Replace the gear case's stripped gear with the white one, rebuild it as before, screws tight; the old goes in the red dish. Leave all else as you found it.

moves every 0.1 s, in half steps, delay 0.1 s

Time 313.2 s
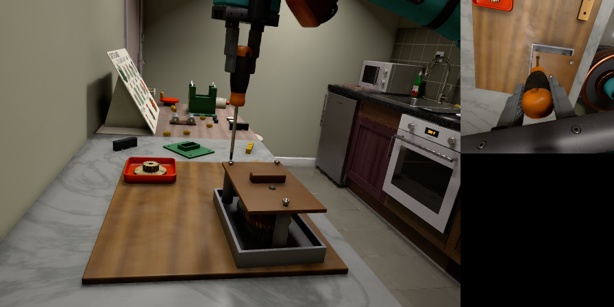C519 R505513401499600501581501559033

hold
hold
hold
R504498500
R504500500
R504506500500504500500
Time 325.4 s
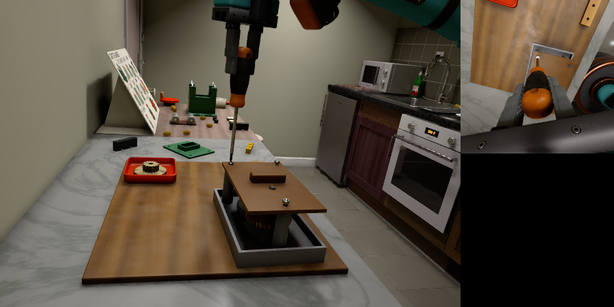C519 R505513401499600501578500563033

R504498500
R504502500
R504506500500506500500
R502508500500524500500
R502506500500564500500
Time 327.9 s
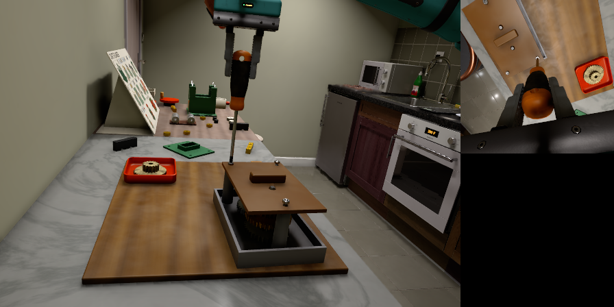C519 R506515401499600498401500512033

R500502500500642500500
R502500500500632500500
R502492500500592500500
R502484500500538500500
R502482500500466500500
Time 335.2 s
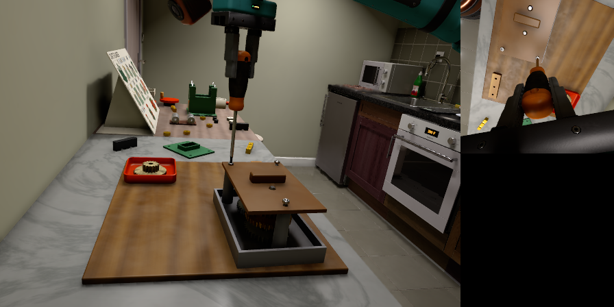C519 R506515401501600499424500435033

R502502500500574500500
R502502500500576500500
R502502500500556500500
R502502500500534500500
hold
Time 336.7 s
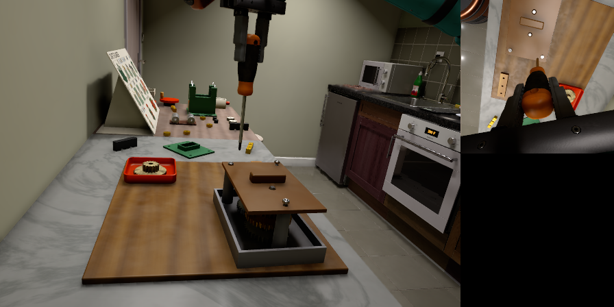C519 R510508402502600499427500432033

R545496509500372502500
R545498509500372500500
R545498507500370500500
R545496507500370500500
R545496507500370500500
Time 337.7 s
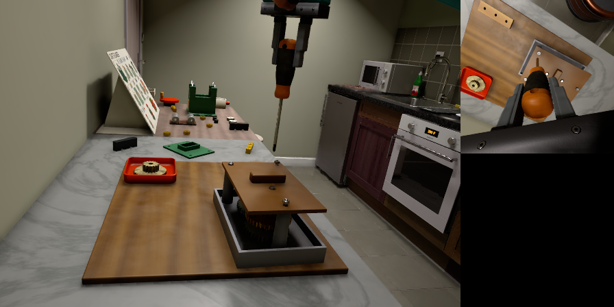C519 R528509406501600501583500444033

R514520502500466500500
hold
hold
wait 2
R502500498
R502504498
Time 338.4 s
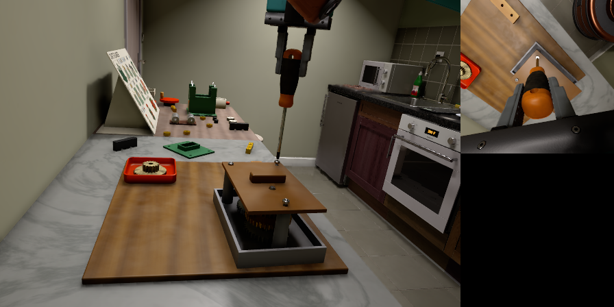C519 R529512406500600501592500462033

R502510498500504500500
R502512500500516500500
R502510500500554500500
R502506500500594500500
R500506498500624498500
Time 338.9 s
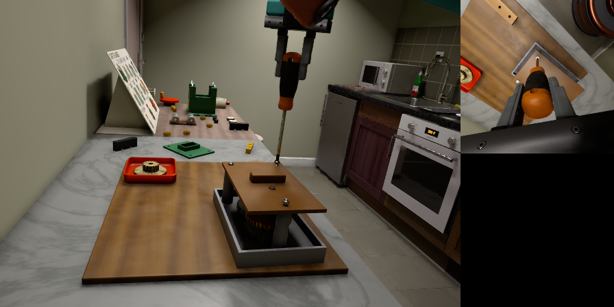C519 R530514406500600502588501453033

R502504498500634498500
R502504498500636500500
R504504500500638500500
R502504500500638500500
R502504498500638500500
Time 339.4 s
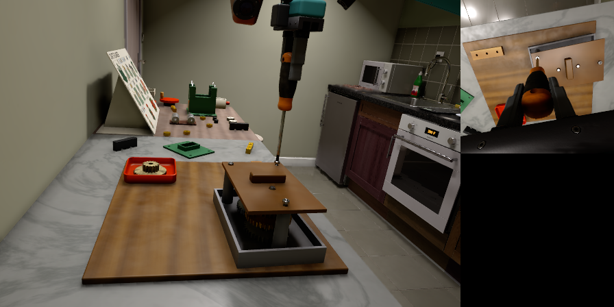C519 R529514406502600500514500401033

R502504498500638500500
R502504498500638500500
R502506498500638500500
R500506498500638498500
R500506498500638498500
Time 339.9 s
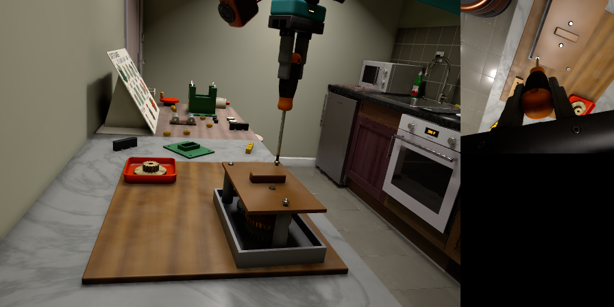C519 R530514406500600498423499436033

R500506498500638498500
R502506498500636500500
R502506498500636500500
R500506500500638500500
R500506500500638498500
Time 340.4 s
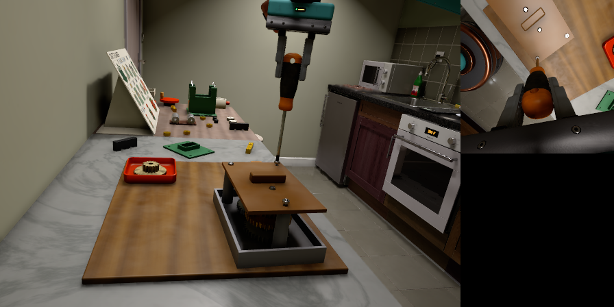C519 R529514406499600498405499530033

R500502500500628498500
R502492500500588500500
R502484500500536500500
R504482500500466500500
R504486498500412500500
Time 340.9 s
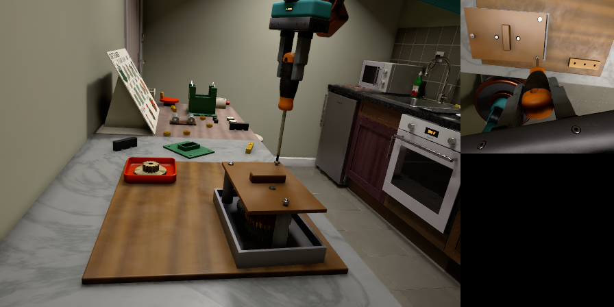C519 R529514406498600499452500588033

R502494498500378500500
R502498498500368502500
R502498498500366502500
R504496500500364502500
R504496500500364502500
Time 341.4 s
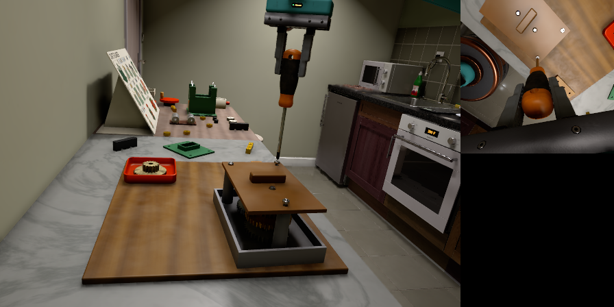C519 R529512406500600498404500528033

R502498500500364502500
R502498498500364502500
R502498498500364500500
R502498498500362500500
R502498500500364500500
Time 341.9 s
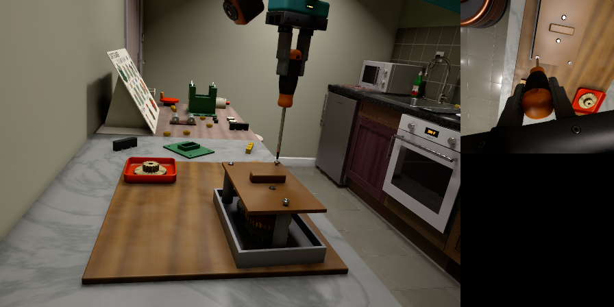C519 R529512406501600499425500434033

R502498500500364500500
R504496500500364500500
R504496500498364500500
R504498500498364500500
R502498500498364500500
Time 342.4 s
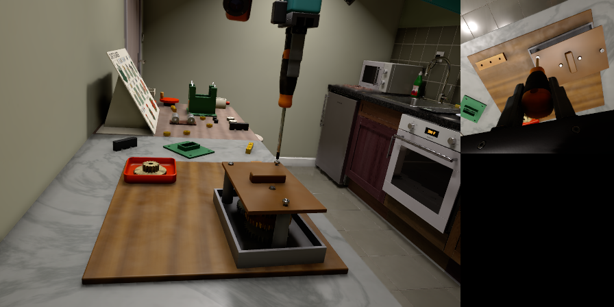C519 R529512406502600500515500401033

R502498498500364500500
R502496498500364500500
R502498500500362500500
R502498500500362500500
R502498500500364500500
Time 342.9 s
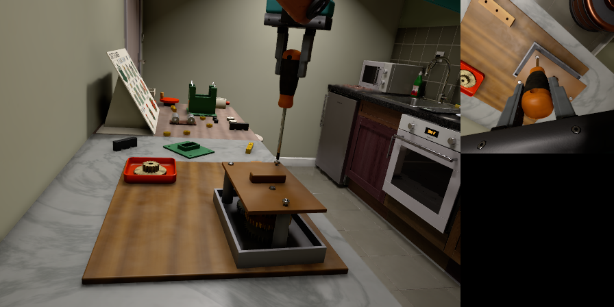C519 R529513406501600501592500460033

R502496498500364500500
R502496498502368500500
R502498500502404500500
R502498500502448500500
R502498500500482500500
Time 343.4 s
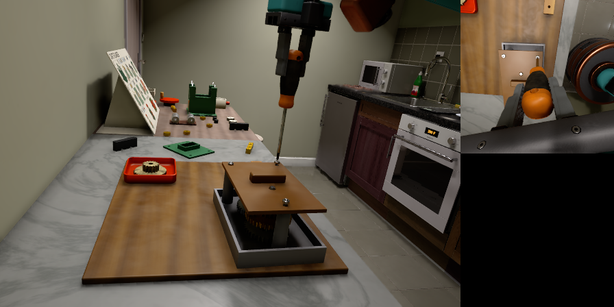C519 R529513406499600501586500552033

hold
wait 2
R502498498
R502500498
R502504498500504500500
R504508498500516500500
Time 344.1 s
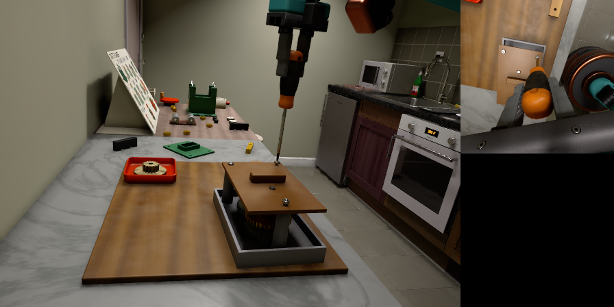C519 R529513406499600501581500558033

R504508498500556500500
R504504498500598500500
R502502498500628500500
R502502500500638500500
R502502500498642500500
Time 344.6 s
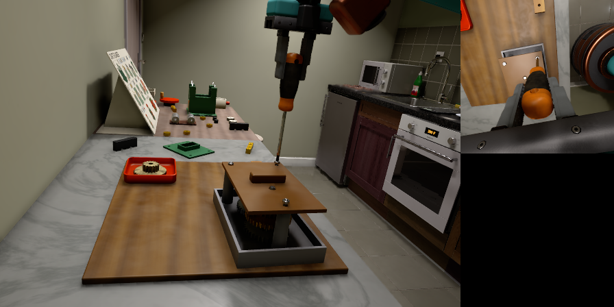C519 R529514406500600502599500516033

R502502500498642500500
R502502500498642500500
R502502498500642500500
R504502498500642500500
R504502498500642500500
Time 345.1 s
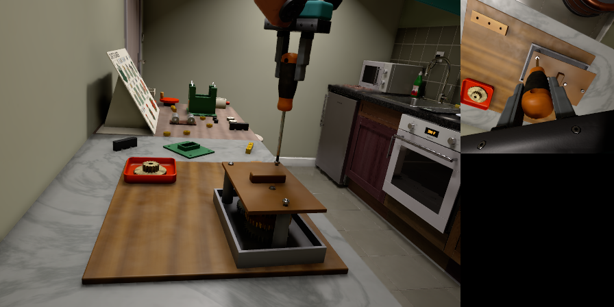C519 R529514406502600501564500423033

R502502498500644500500
R502502498500644500500
R502502498500644500500
R502502498500642500500
R502502498500642500500
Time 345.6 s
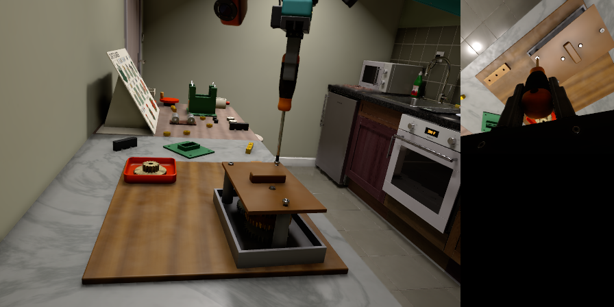C519 R529514406501600499466500406033

R502502498500642500500
R502502498500642500500
R502502498500642500500
R500502498498642500500
R500502498498642500500
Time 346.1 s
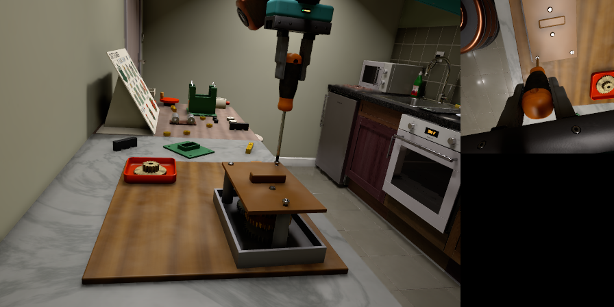C519 R529514406500600499402499482033

R500502500498644500500
R500502498498644500500
R502500498498638500500
R502494498500600500500
R502484498500550500500
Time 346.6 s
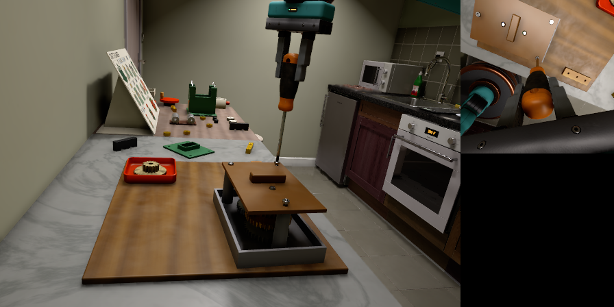C519 R529514406498600499435500576033

R502482500500480500500
R502486500500422500500
R502494500500382500500
R502496498500368500500
R504496498500366502500
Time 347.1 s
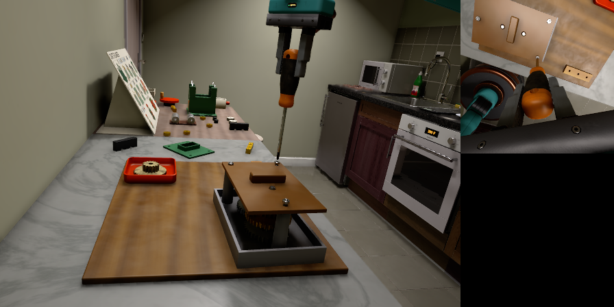C519 R529512406499600499425500566033

R504498498500364502500
R504498500500364502500
R502498500500364500500
R502498500500364500500
R502498500500364500500
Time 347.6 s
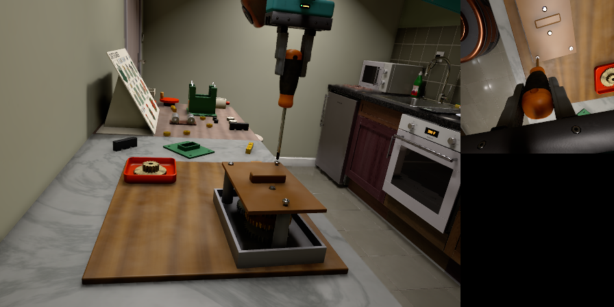C519 R529513406500600498404500473033

R502498500500364502500
R502496498500364502500
R502496498500364502500
R504498498500364500500
R504498500500364500500
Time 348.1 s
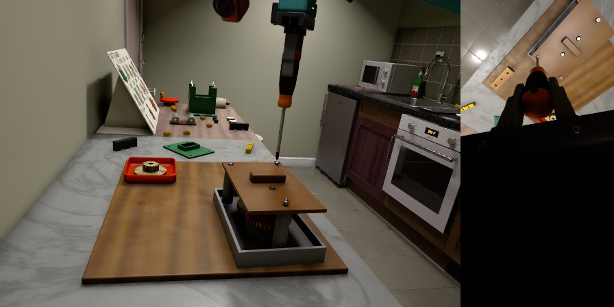C519 R529513406501600500471500404033

R502498500500364498500
R502496500500364500500
R502498500500362500500
R502498500500362500500
R502498500500364498500
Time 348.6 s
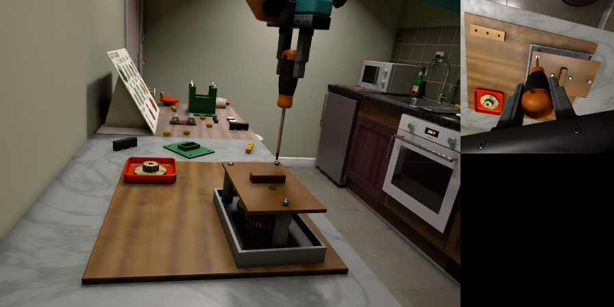C519 R529513406501600501565501424033

R502498500500364498500
R502498500500364498500
R502496498500364500500
R502496498500364500500
R502498498500396500500
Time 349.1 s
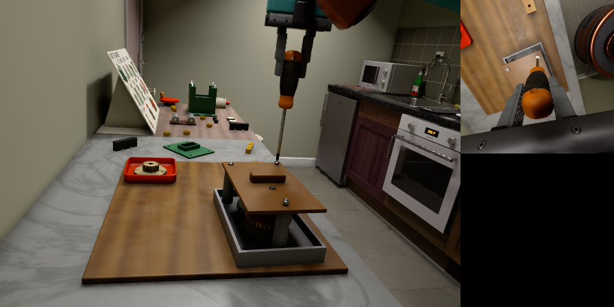C519 R529513406500600501599500515033

R502498500500438500500
hold
hold
hold
R504496498502500500500
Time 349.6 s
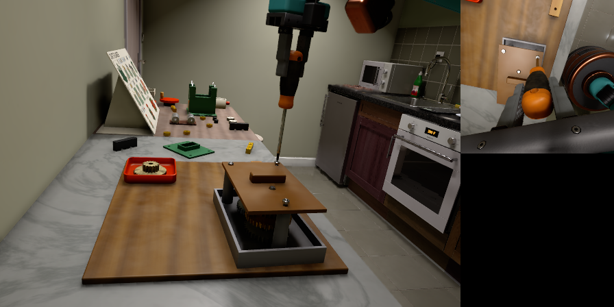C519 R529513406499600501581500558033

hold
hold
hold
R502500500
R502502500
R502508500500504500500
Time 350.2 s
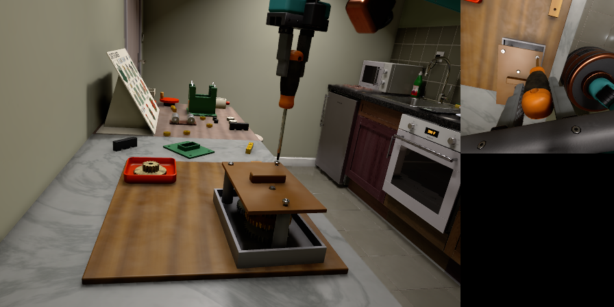C519 R529513406499600502581500558033

R502510500500518500500
R502508500500556502500
R504502500500596500500
R502502500500626500500
R502502500500638500500
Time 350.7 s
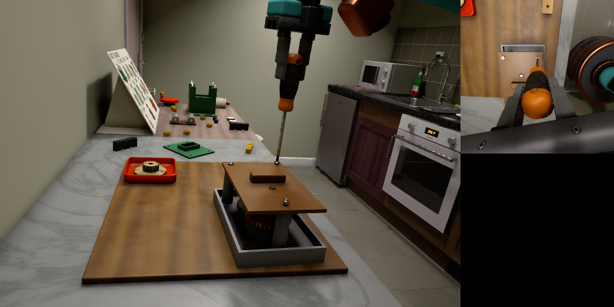C519 R529514406499600502594500535033

R502502500500642500500
R502502500500644500500
R502502500500644500500
R502502498500644500500
R504502498500642500500
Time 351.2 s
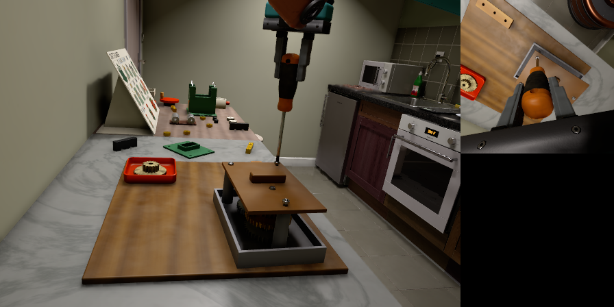C519 R529514406502600501579499438033

R504502498500642500500
R502502498500642500500
R502502498500642500500
R502502498500642500500
R502502498500644500500
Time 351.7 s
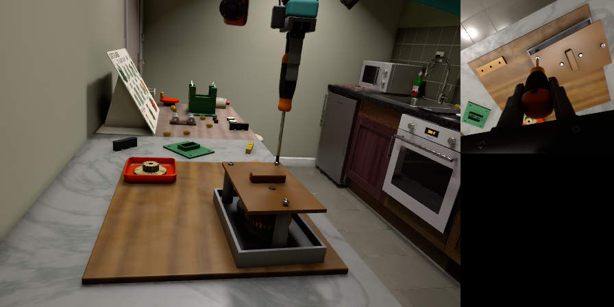C519 R529514406502600499486499401033

R502502498500644500500
R500502498500644500500
R500502498500642500500
R500502498500642500500
R500502498500642500500
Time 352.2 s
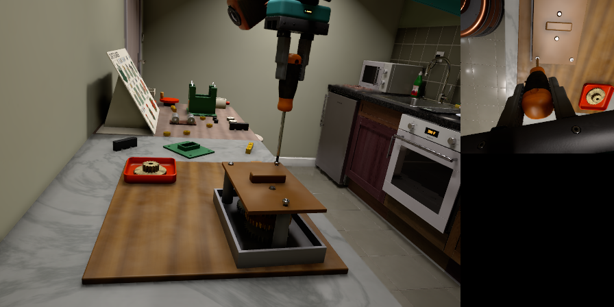C519 R529514406500600498407499462033

R502504498500642500500
R502504498500642500500
R500504498500644500500
R500502500500638498500
R500494500500602498500
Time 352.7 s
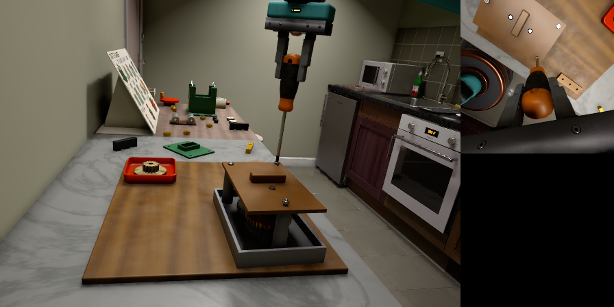C519 R529514406498600499420499560033

R502486500500552500500
R502484500500480500500
R504486498500420502500
R502492498500382500500
R502496498500368500500
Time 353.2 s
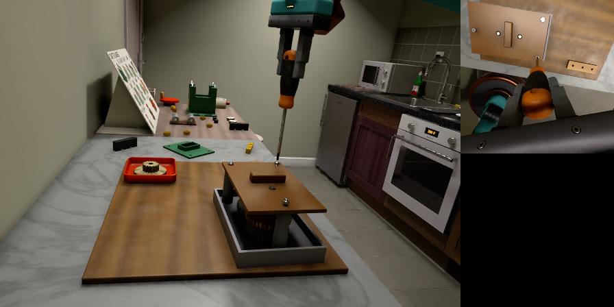C519 R529513406499600499438500579033

R502498500500366502500
R504498500500364502500
R504498500500364502500
R504496498500364502500
R502498498500364500500
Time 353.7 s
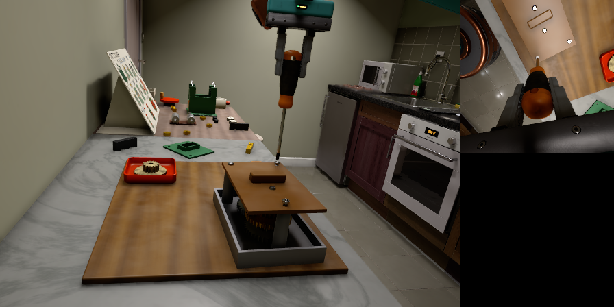C519 R529513406500600498400500492033

R502498498500364500500
R502498500500364500500
R502498500500364502500
R504496500500364502500
R504496498500364500500
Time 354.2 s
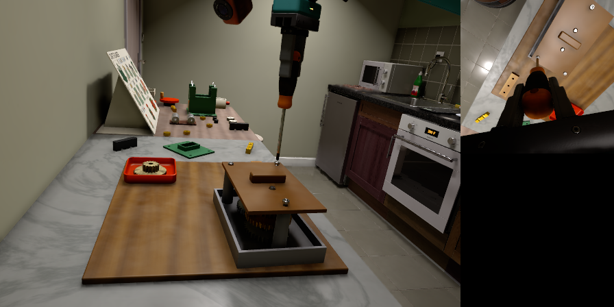C519 R529513406502600499453500412033

R502496498500364500500
R502498500498364500500
R502498500498364500500
R502498500500364500500
R502498500500364500500
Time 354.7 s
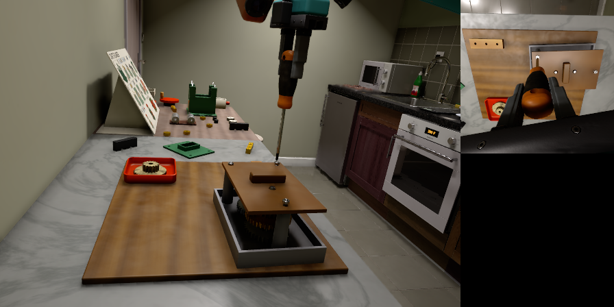C519 R529513406501600500549500413033

R502498500500362500500
R502498500500362500500
R502498500502364500500
R502498498502364500500
R502498498502366500500
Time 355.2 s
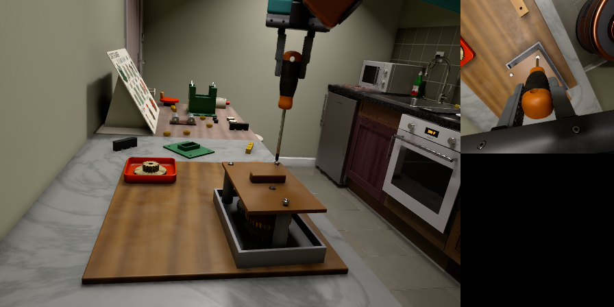C519 R529513406500600501600501495033

R502496498500396500500
R502496500500438500500
hold
hold
hold
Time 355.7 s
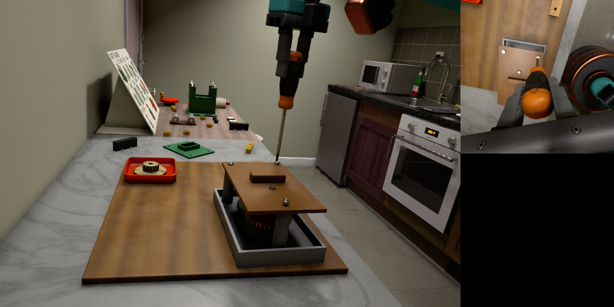C519 R529513406499600501582501558033

R504498498502500500500
hold
hold
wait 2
R502498500
R502504500500504500500
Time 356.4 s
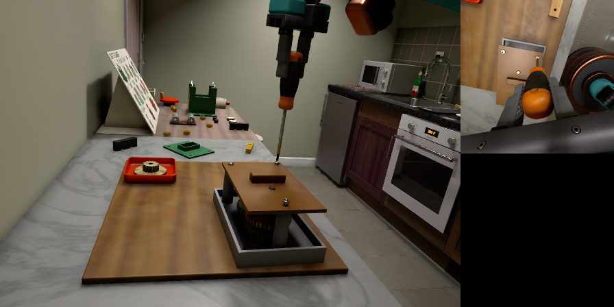C519 R529513406499600502581500558033

R502508500500518500500
R502508500500556500500
R502504500500596500500
R502502500500626500500
R502502500500638500500
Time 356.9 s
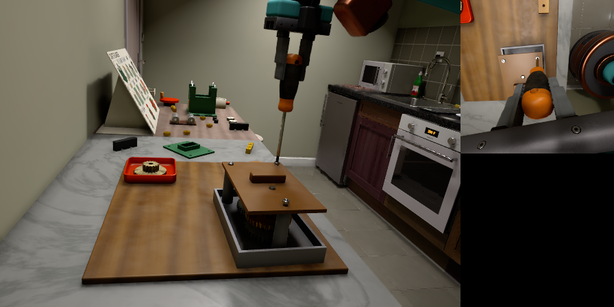C519 R529515406500600502597500526033

R502502500500642500500
R502502498500642500500
R502502498500642500500
R502502498500642502500
R504502498500644502500
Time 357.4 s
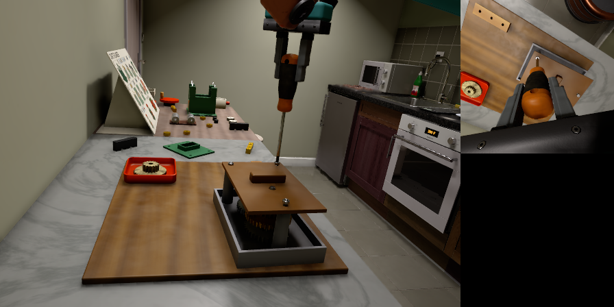C519 R529515406502600501572500431033

R502502500500644502500
R502502500500644500500
R502502498500642500500
R502502498500642500500
R502502498502642500500
